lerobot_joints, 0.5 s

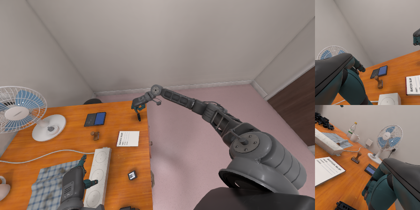R joints 23 46 -24 85 95 -55 -56, 580 -270 842, 15 30 -94, 55 77 33, 0, tips 21 44 80, 18 44 123, 6 44 74, -10 40 66. L joints 31 56 -53 141 11 -61 62, 452 98 964, 36 -22 -91, -87 28 -41, 71, tips 15 12 123, 15 -105 124, 6 -43 75, -10 -41 66. Torso joints 330. Base. Head -50 54. Camera 206 -56 1484, 37 -45 -81, -77 -64 0
{"right_j1.pos": 23.0, "right_j2.pos": 45.9, "right_j3.pos": -23.9, "right_j4.pos": 85.3, "right_j5.pos": 95.3, "right_j6.pos": -54.8, "right_j7.pos": -55.8, "right_grip.pos": 0, "right_thumb_x.pos": 21.1, "right_thumb_y.pos": 43.8, "right_thumb_z.pos": 80.3, "right_index_x.pos": 18.1, "right_index_y.pos": 43.7, "right_index_z.pos": 122.9, "right_middle_x.pos": 6.2, "right_middle_y.pos": 43.8, "right_middle_z.pos": 74.5, "right_ring_x.pos": -9.9, "right_ring_y.pos": 40.3, "right_ring_z.pos": 66.1, "left_j1.pos": 31.2, "left_j2.pos": 56.4, "left_j3.pos": -53.5, "left_j4.pos": 140.9, "left_j5.pos": 11.2, "left_j6.pos": -61.3, "left_j7.pos": 62.1, "left_grip.pos": 74, "left_thumb_x.pos": 14.8, "left_thumb_y.pos": 11.7, "left_thumb_z.pos": 123.1, "left_index_x.pos": 14.8, "left_index_y.pos": -105.5, "left_index_z.pos": 123.7, "left_middle_x.pos": 6.1, "left_middle_y.pos": -43.2, "left_middle_z.pos": 74.5, "left_ring_x.pos": -10.1, "left_ring_y.pos": -40.6, "left_ring_z.pos": 65.8, "t1.pos": 330.1, "forward.pos": 0.0, "left.pos": 0.0, "turn_left.pos": 0.0, "pan.pos": -50.4, "tilt.pos": 54.4}

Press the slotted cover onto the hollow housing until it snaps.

{"right_j1.pos": 11.2, "right_j2.pos": 62.2, "right_j3.pos": -19.2, "right_j4.pos": 112.7, "right_j5.pos": 81.3, "right_j6.pos": -40.8, "right_j7.pos": -20.6, "right_grip.pos": 0, "right_thumb_x.pos": 21.1, "right_thumb_y.pos": 44.0, "right_thumb_z.pos": 80.2, "right_index_x.pos": 17.1, "right_index_y.pos": 47.5, "right_index_z.pos": 124.3, "right_middle_x.pos": 6.2, "right_middle_y.pos": 44.0, "right_middle_z.pos": 73.9, "right_ring_x.pos": -9.9, "right_ring_y.pos": 40.3, "right_ring_z.pos": 66.0, "left_j1.pos": 31.2, "left_j2.pos": 56.3, "left_j3.pos": -53.5, "left_j4.pos": 140.8, "left_j5.pos": 11.1, "left_j6.pos": -61.3, "left_j7.pos": 62.1, "left_grip.pos": 74, "left_thumb_x.pos": 14.8, "left_thumb_y.pos": 12.1, "left_thumb_z.pos": 123.4, "left_index_x.pos": 14.8, "left_index_y.pos": -105.6, "left_index_z.pos": 123.9, "left_middle_x.pos": 6.1, "left_middle_y.pos": -43.3, "left_middle_z.pos": 73.7, "left_ring_x.pos": -10.0, "left_ring_y.pos": -40.6, "left_ring_z.pos": 65.9, "t1.pos": 329.7, "forward.pos": -0.1, "left.pos": 0.2, "turn_left.pos": 0.0, "pan.pos": -50.3, "tilt.pos": 54.4}
